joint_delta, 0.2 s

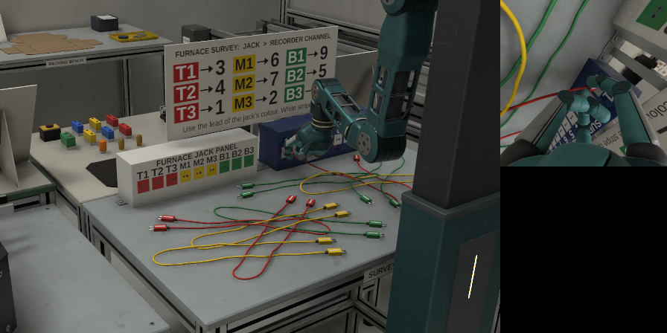R joints 12 1 106 1 -105 -12, 478 -61 55, 68 1 -73, 73 1 68, 20, tips 0 29 106, 13 7 152, -9 5 150. Torso joints 783. Base. Camera -836 1017 730, 76 -53 -39, -56 -82 3

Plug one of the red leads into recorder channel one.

R497512485501514500506t500500500i498499500m490506506 B500500500
